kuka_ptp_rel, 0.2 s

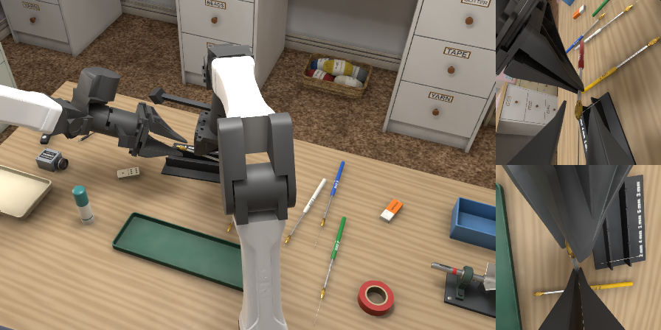R joints 23 25 75 71 85 108, 436 -78 930, 11 15 -98, 99 9 12, 3. L joints 26 21 112 -12 50 89, 434 -40 933, 30 -86 -40, -46 24 -86, 26. Camera -261 -332 1642, 68 15 -71, 23 -97 2

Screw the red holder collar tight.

R: PTP_REL {A1 0.04, A2 0.03, A3 0.00, A4 0.11, A5 -0.14, A6 -0.07}
R: GRIP(0.0)
L: PTP_REL {A1 0.01, A2 -0.34, A3 0.33, A4 0.03, A5 0.05, A6 -0.05}
L: GRIP(0.0)
